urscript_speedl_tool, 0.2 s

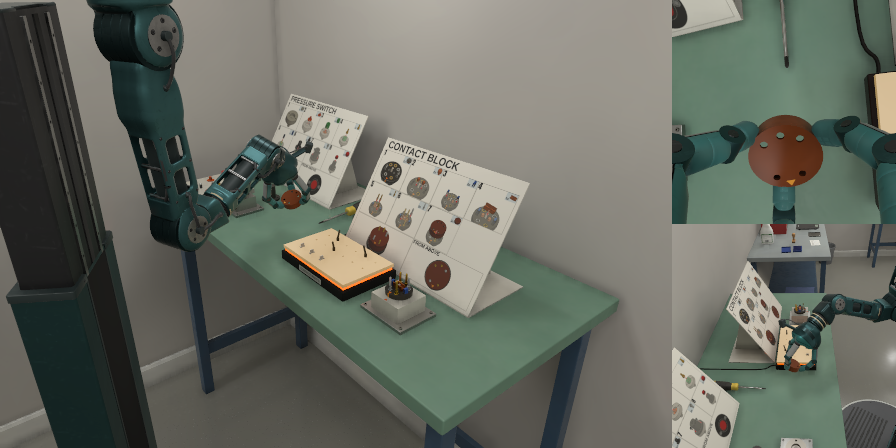R -121 531 1273, 20 88 42, 4 43 -90, 47, tips 0 -30 152, 28 16 152, -28 16 152. Base. Camera 650, 0 43 90, 100 1 0

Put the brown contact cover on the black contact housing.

speedl(in_tool([0.090, 0.100, -0.048, 0.54, 0.46, -0.04]), a=5)
rq_move(200)
set_thumb([0.000, 0.000, 0.000])
set_index([0.000, 0.000, 0.000])
set_middle([0.000, 0.000, 0.000])
set_base([0.000, 0.000, 0.00])
